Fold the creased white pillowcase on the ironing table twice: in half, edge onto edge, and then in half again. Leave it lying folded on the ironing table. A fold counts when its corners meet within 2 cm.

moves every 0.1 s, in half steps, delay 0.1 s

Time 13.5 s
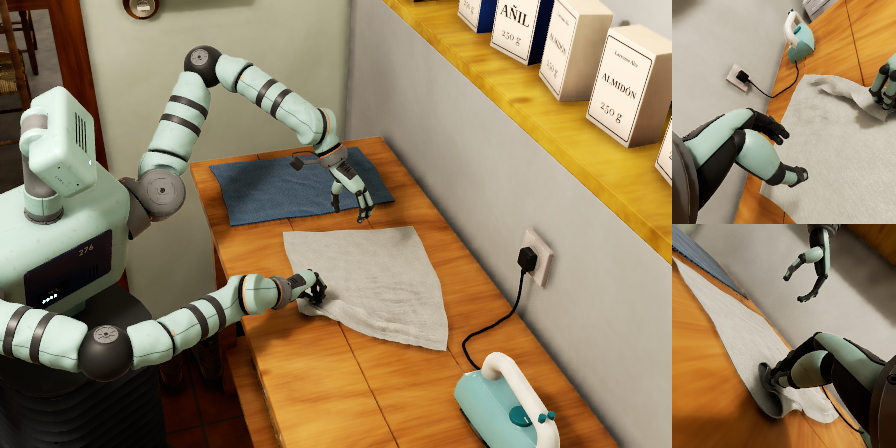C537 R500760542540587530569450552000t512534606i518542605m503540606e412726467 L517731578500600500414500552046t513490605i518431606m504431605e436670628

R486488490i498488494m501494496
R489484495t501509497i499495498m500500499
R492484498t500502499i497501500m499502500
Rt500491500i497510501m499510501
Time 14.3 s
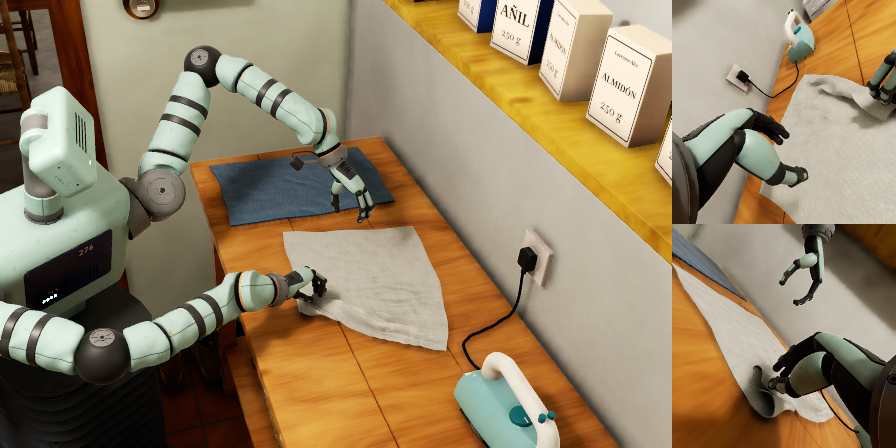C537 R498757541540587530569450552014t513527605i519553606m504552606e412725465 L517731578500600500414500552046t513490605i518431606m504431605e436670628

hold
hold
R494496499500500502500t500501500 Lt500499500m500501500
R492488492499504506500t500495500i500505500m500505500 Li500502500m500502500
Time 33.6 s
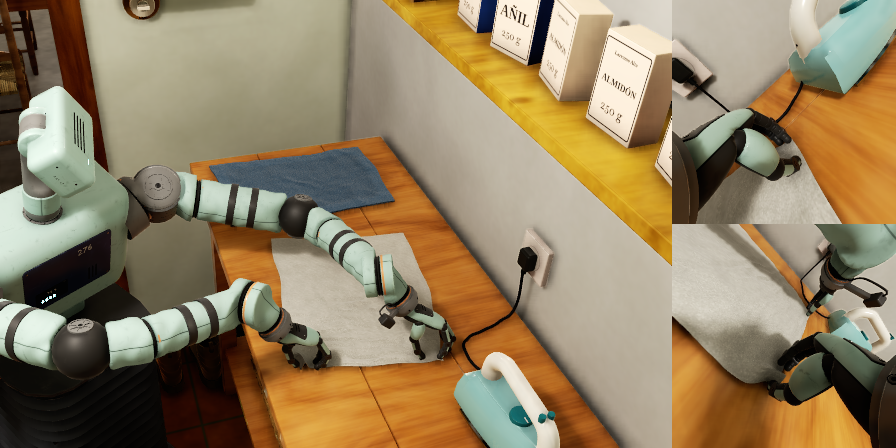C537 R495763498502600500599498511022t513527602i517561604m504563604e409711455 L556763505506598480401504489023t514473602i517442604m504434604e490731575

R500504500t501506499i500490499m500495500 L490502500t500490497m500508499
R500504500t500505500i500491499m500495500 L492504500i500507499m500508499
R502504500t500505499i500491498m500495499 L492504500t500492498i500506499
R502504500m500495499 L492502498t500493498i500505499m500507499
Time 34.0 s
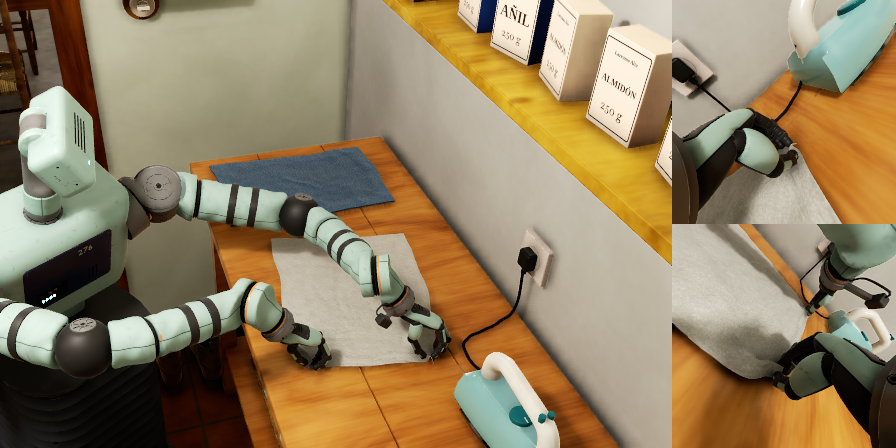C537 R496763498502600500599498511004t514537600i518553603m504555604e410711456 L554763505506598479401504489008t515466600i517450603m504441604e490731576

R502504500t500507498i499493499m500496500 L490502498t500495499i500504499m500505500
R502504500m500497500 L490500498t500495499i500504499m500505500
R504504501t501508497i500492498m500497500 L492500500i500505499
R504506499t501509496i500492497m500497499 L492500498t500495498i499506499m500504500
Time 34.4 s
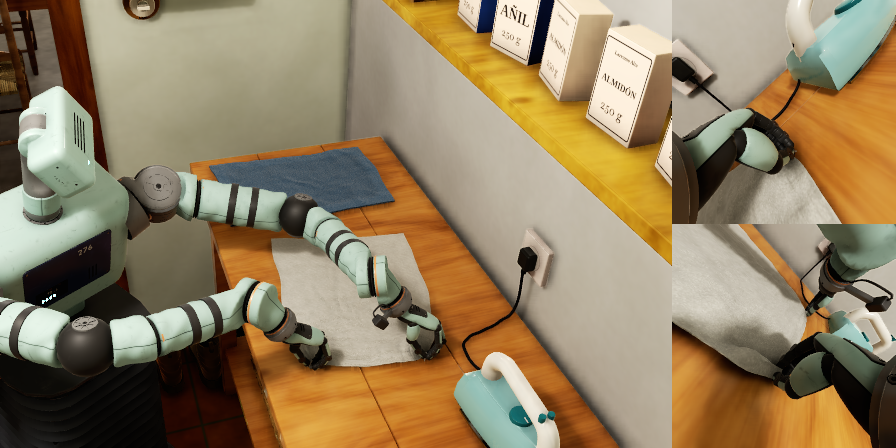C537 R497763499501600500599499511001t514537601i517550604m504550603e410711457 L553763505506598480401504489000t514461600i518452602m504448603e490731576

R504506501t501510496i500491497 L492500498t500494498
Li499506498m500504500
Rm500499500 Lt501493498i500506498
R498504500m500499500 L498500500t501493497i500507497m500505499
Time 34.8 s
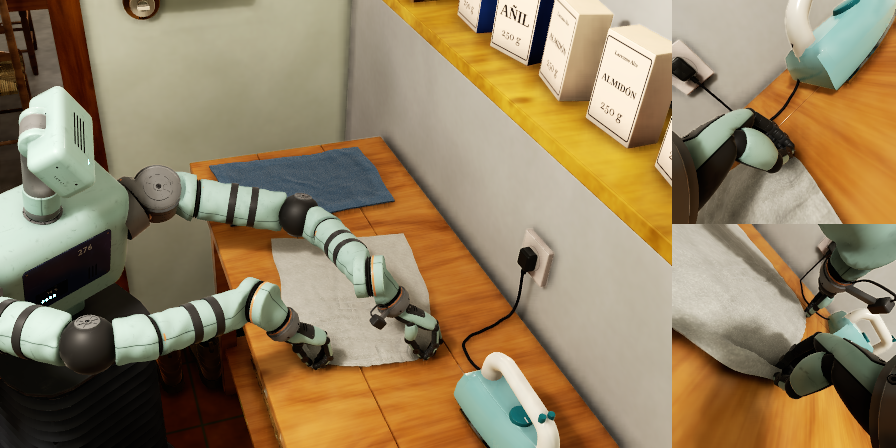C537 R498763499501600500599499511000t513537601i518549604m504547602e411712459 L552763505506598480401504489000t514460600i517454603m504450603e490731577

R498500500 L498498500
R498498500t502511496i499491497m500499500 L498496500t501492497i500508497
R498496500 L496494499
Ri499490497m500499500
Rt502510496m500499500 Lt500494498i499507498m500504499
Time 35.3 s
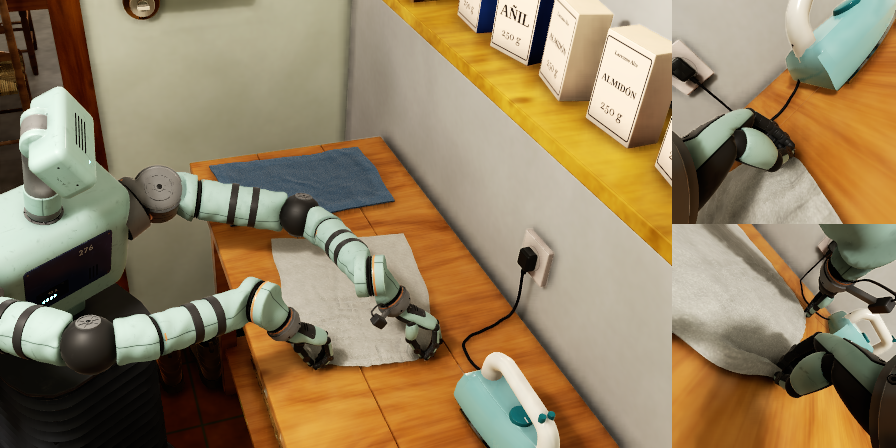C537 R498763499501600500599499511000t513538601i517549604m504546603e411711459 L552762505506598480401504489000t514460601i518453604m504451604e490731577

Rm500498500 Lt500499500i499503499m500502500
Ri500489496 L498496501t500501500m500501500
Rt502511495 Li500503499m500501500
L498496500
R496490501501500496500m500499500 L496488499497500497500t500499500
R494478500502500492500 L496476501495500495500
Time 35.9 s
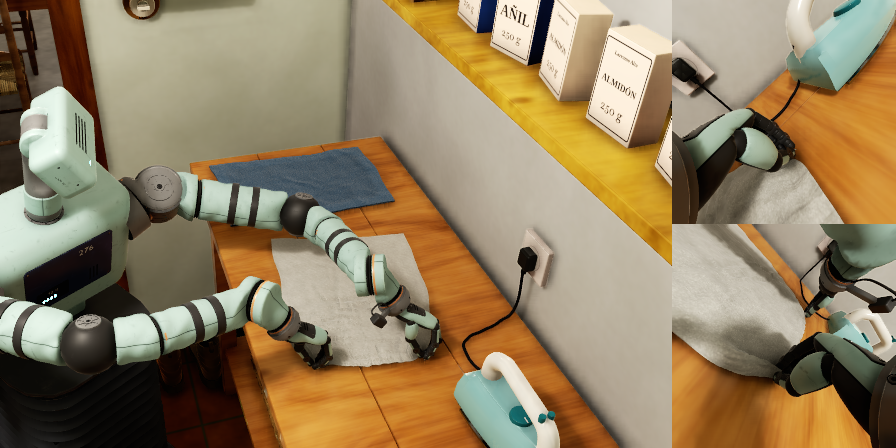C537 R498763499501600500599499511000t513538601i517549604m504545603e411711459 L552762505506598480401504489000t514462601i518453604m504452604e490731577

R494460499501500486500t502512495 L496460501492498490500
R495444497500500482500 L494444500489498487500
R493428496500500482500i500489496m500499499e487464478 L494428499487500486500
R493422496502500484500i500488496e488460483 L496424499489500487500
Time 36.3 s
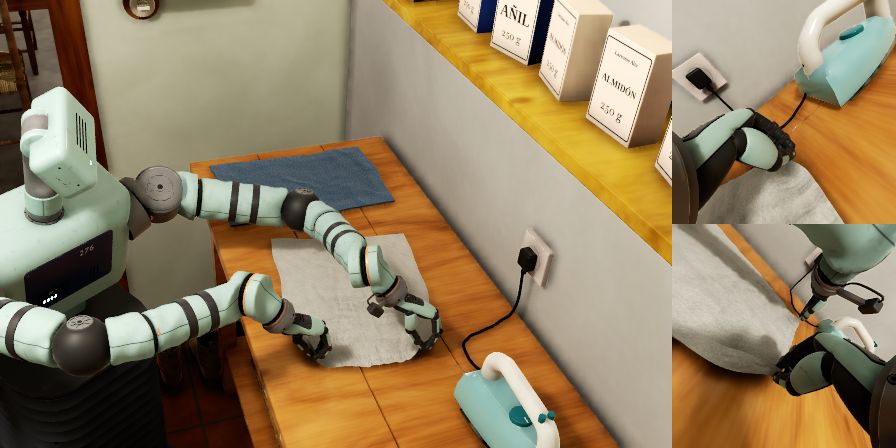C537 R498755498511599501599489511000t513539602i517549604m504544603e408707454 L552754505513596474401510488000t513462602i518454604m504452604e490729580

R494450499 L498452500494500492500
R496482499501500496500m500499500 L498482500
hold
Rt502512494
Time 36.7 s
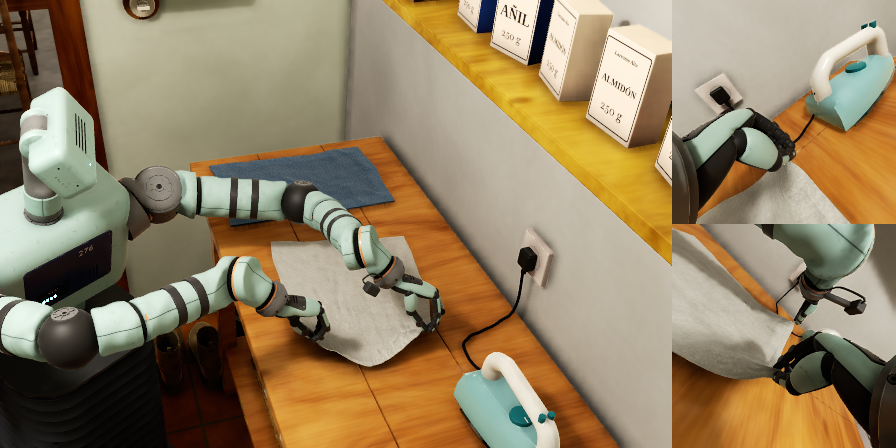C537 R498744498518598501598482510000t513539602i519548605m504544603e406701451 L552744504519593469402515488000t513462602i518454604m504452604e490726582

Rm500498499
Ri498488495
hold
R496492499500500498500 L496490499499500498500
R496480499500500494500 L496480499495500495500
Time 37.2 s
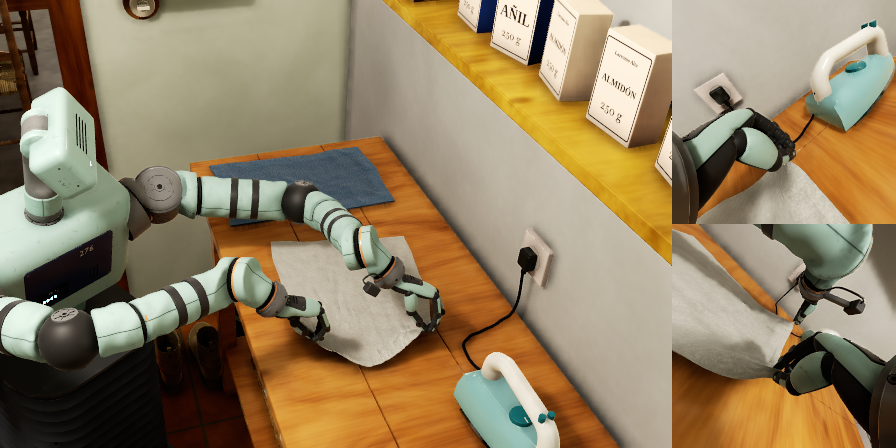C537 R498744498519598501598481510000t513539602i518548605m503544603e406701451 L552744504519593468402516488000t513462602i518454604m504452604e490726582

R494460499500498490500 L496460499494500492500
R492440498501498486500 L496440499491500487500
R493424494502500484500 L496424499489500487500
R493414494500500482500 L497412497489500487500
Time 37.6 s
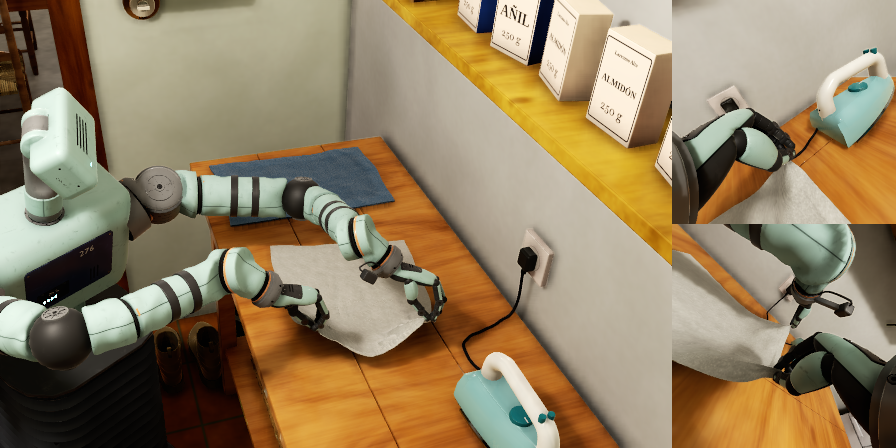C537 R498734497527596502596473511000t513539602i518548605m503544603e404698449 L552734504525589463403522486000t513462602i518454604m504452604e490724583

R492410492500500482500 L498408493489500487500t500497499i499503499m500501500
R492406490502500484500 L498408491489498487500t501495498i499505498m500502499
R493408488502500484500e483466494 L498408491489498487500t500503502i500501501m500503501e502470482
R491408487500500482500e483466494 L498408491489500487500t500503503
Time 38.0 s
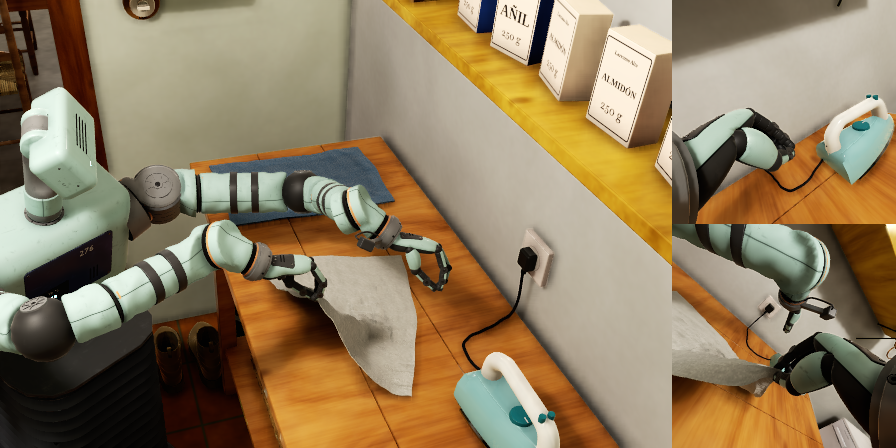C537 R497714495539592503591460511000t513539602i518548605m503544603e401691446 L553714502534583456406530484000t513461602i517454604m504453604e491719581

R491408487500500482500e483472492 L498408491489500487500i501502501m500503501
R491408487502500484500e486476497 L498408491487500484500t500499501i500505500m500504500
R493408488502500484500e486476499 L498408491487500484500t501497499i500503499m500501500
R494436492501500488500 L498436493492500490500t501488495i499508496m500504498
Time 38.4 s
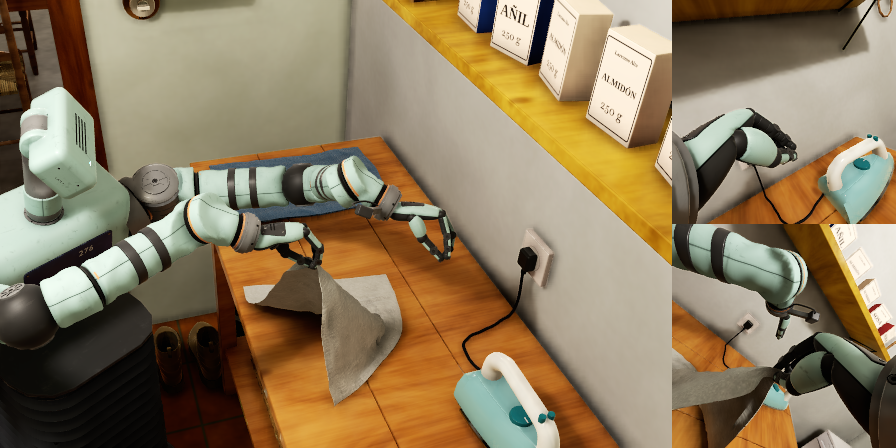C537 R497694493551586504585449510000t513539602i518548605m503544603e396683444 L553694500542575449409538481000t513465605i518455606m504457605e491712577

Lt501486495i499509496m500504498
Lt501496499i500503499m500502499
Lm500501500
R496496499 Lt501498499i500502499
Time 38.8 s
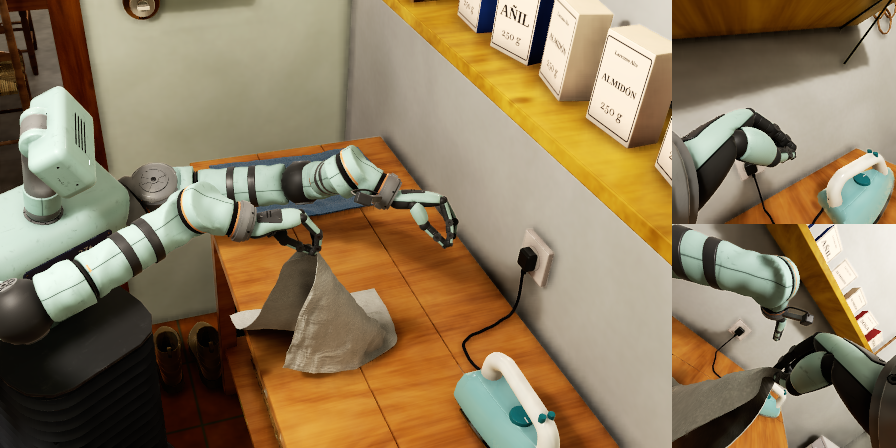C537 R496689492554584504583446510000t513539602i518548605m503544603e395680444 L554689499544572447410540480000t512463604i518456605m504457605e491709575

hold
hold
hold
hold
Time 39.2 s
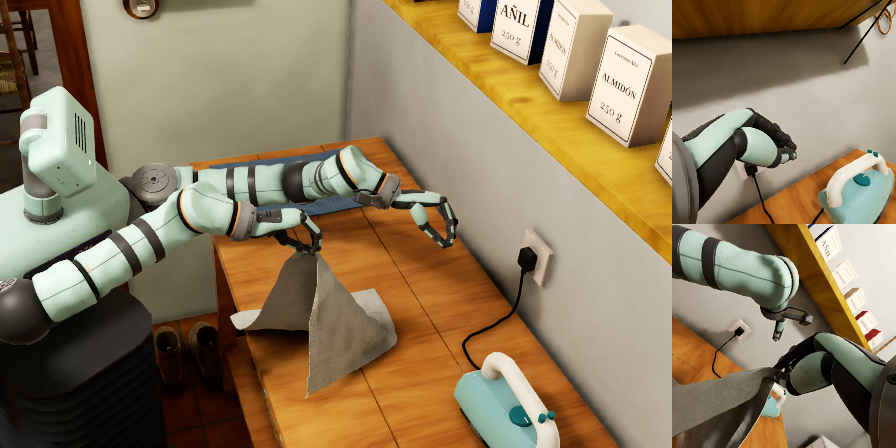C537 R496689492554584504583446510000t513539602i518548605m503544603e395680444 L554689499544572447411540480000t512463604i518456605m504457605e491709575

hold
hold
hold
hold
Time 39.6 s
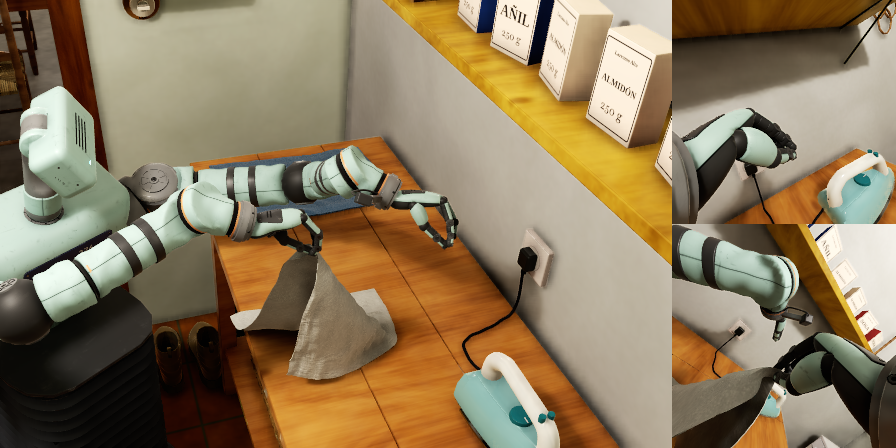C537 R496689492554584504583446510000t513539602i518548605m503544603e395680444 L554689499544572447411540480000t512463604i518456605m504457605e491709576

hold
hold
Lt501496499i499503499
hold
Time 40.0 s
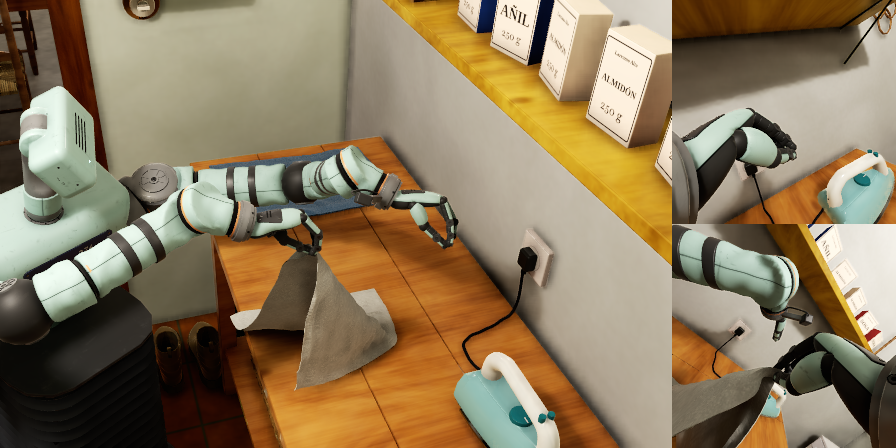C537 R496689492554584504583446510000t513539602i518548605m503544603e395680444 L554689499544572447411540480000t512463604i518456605m504457605e491709576

hold
Lt500497499
hold
hold
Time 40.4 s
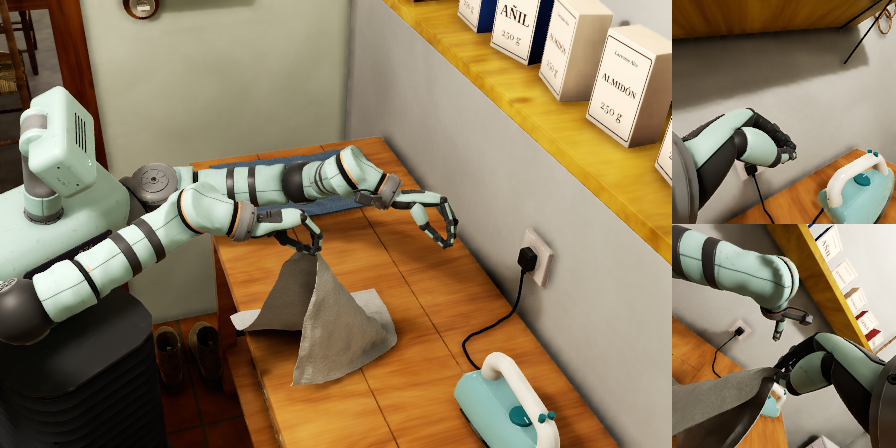C537 R496689492554584504583446510000t513539602i518548605m503544603e395680444 L554689499544572447411540480000t512463604i518455605m504457605e491709576

hold
hold
hold
hold
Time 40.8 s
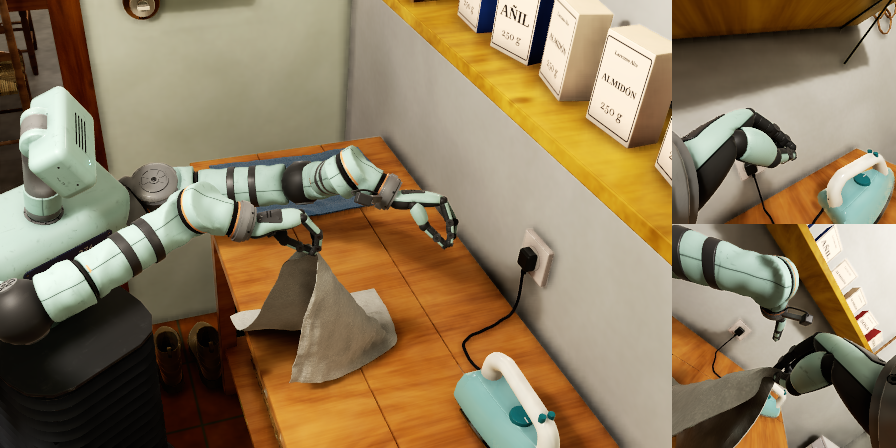C537 R496689492554584504583446510000t513539602i518548605m503544603e395680444 L554689499544572447411540480000t512463604i518456605m504457605e491709576

hold
hold
hold
hold
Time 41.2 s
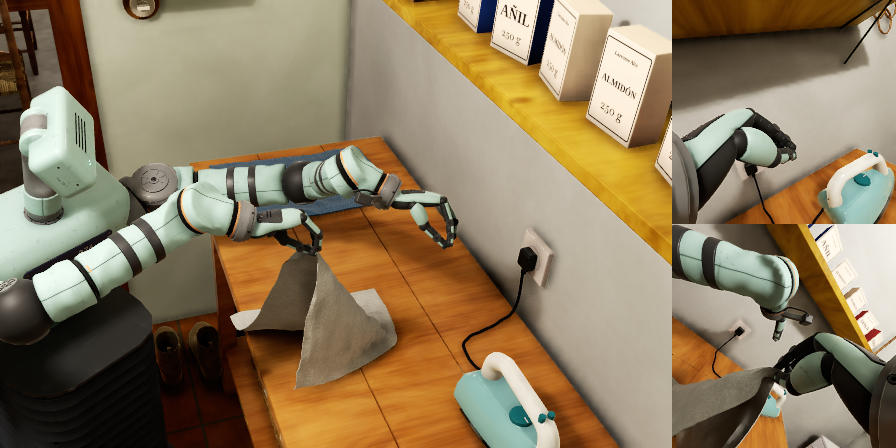C537 R496689492554584504583446510000t513539602i518548605m503544603e395680444 L554689499544572447411540480000t512463604i518456605m504457605e491709576

hold
hold
hold
hold
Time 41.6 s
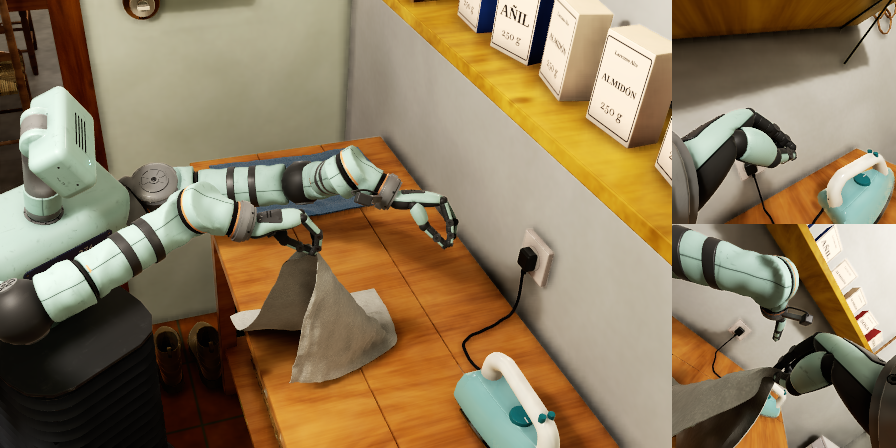C537 R496689492554584504583446510000t513539602i518548605m503544603e395680444 L554689499544572447411540480000t512463604i518456605m504457605e491709576

hold
hold
hold
hold
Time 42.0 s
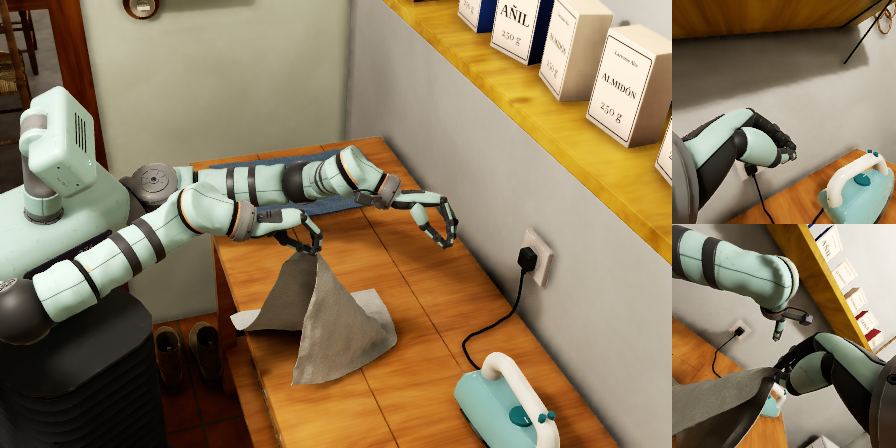C537 R496689492554584504583446510000t513539602i518548605m503544603e395680444 L554689499544572447411540480000t512463604i518456605m504457605e491709576

hold
hold
R498502493 L493498504503500503500i500502500
R500508484500502500500 L491502510505498505500t500503500i501497501m500495501
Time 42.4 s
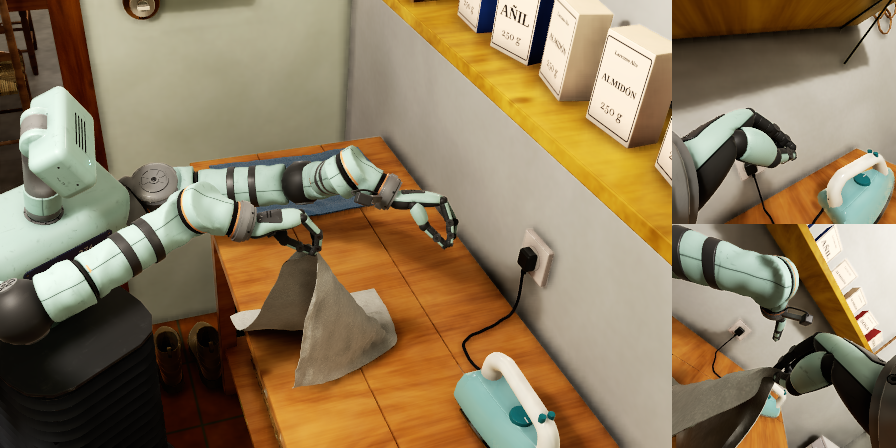C537 R496689492554584504583446510000t513539602i518548605m503544603e395680444 L554689499544573447410540480000t512463604i518456605m504457605e491709576

R501516471500504500500 L487508519506496508500t500516501i501485501m500486501
R504526460500504500500 L481516528510496511500t500525500i501480500m500477500
R507538448502504500500 L476524537512496511500t500524500i500479499m500482499
R508546442500504500500 L474530545514496512500t501515499i499487499m500486499
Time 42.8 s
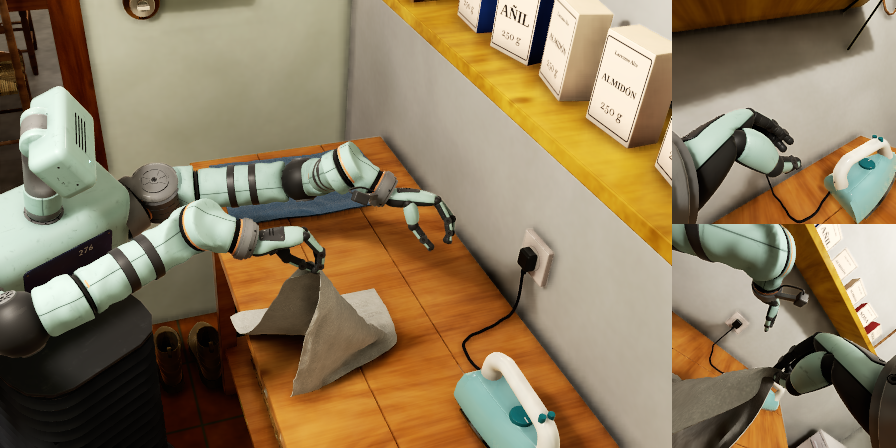C537 R498694484554584503584446508000t513539602i518548605m503544603e394684441 L551693505540579453408535480027t512480605i519440606m504441606e491709578

R509554440500504500500 L471534549514496512500
R507558438500504500500 L470538552511496513500
R506560442500504500500 L470540552511496513500t500501500m500499500
R505562446500506500500 L470542552513496514500
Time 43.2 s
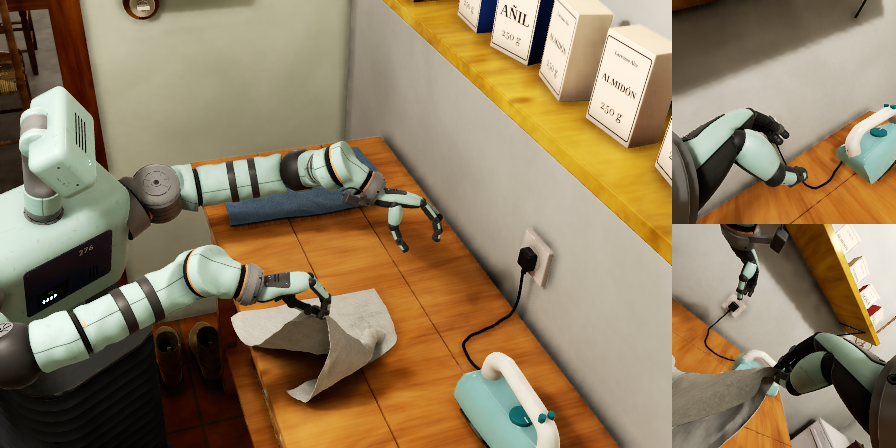C537 R501707471554584501584446505000t513539602i518548605m503544603e392692435 L545702516534586461406529480046t513490604i518431605m504431605e489710588

R507564448e494542482 L470544552513496514500
R506568450502504500500e499542487 L471544550512496511500
R505570454502504500500e500546490 L473546549511496513500
R502570457500504500500e500548492 L473548549513496514500
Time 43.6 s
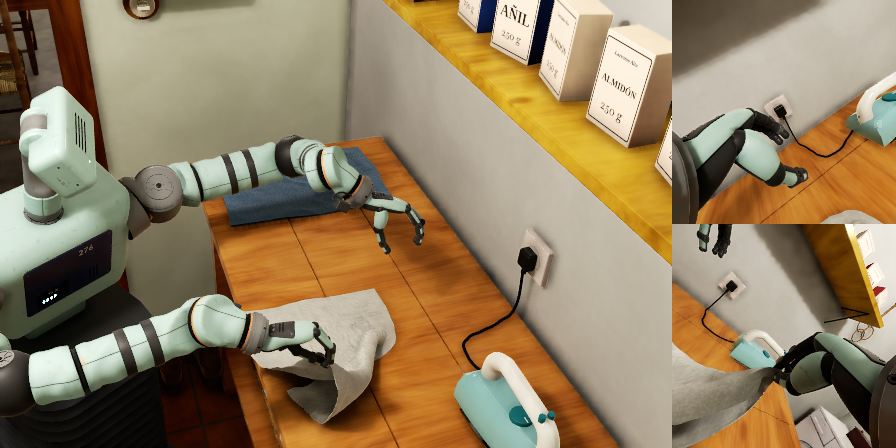C537 R503723459553585500585447502000t513539602i518548605m503544603e391702430 L539713528528591470405522479047t513490604i518431605m504431605e485709601

R501572461500504500500e498552491 L474552547513496514500
R502572466500504500500e501550496 L475554543511496513500
R503568472500506500500e504548501 L478556540511496513500
R501560478e503544505 L480556538514496512500
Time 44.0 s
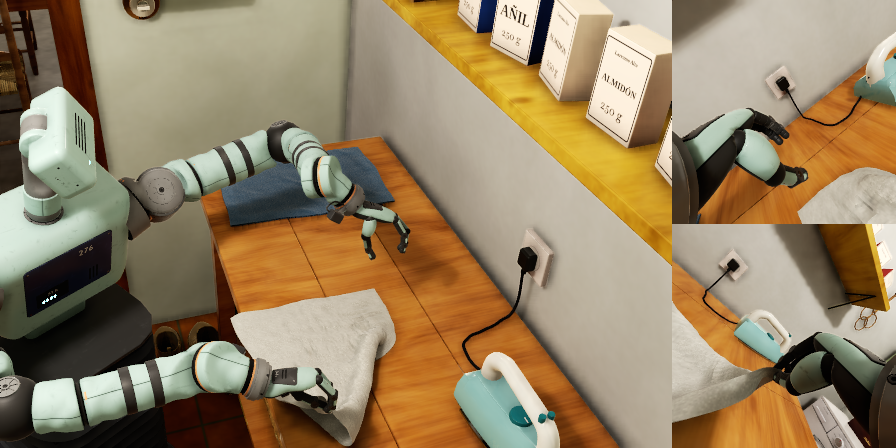C537 R504740451553585499585447499000t513539602i518548605m503544603e390712428 L534726538519596480404515478047t513490604i518431605m504431605e480706611

R499550481500504500500e503538505 L481558536514496512500
R497540487500504500500e503532505 L482560533511496513500
R498528493500504500500e505524505 L484560525511496513500
R499514496 L489556520512496511500
